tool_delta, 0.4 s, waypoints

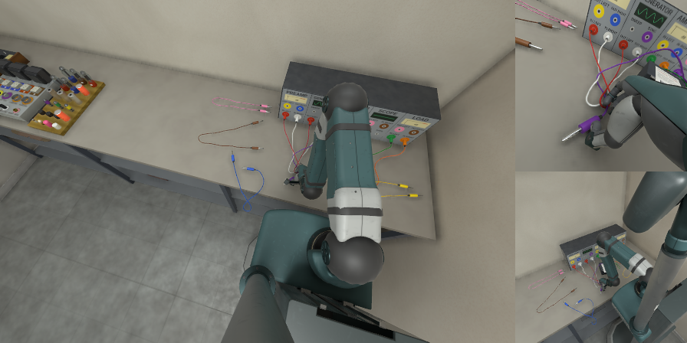R 182 895 375, -27 95 12, 40 0 92, 22, tips 17 22 106, 16 75 106, 6 44 74. Base. Camera 1756, 0 91 41, 100 0 0

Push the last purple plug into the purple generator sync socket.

R514496488501500497494t500503500i501494502m500499500 B500500500
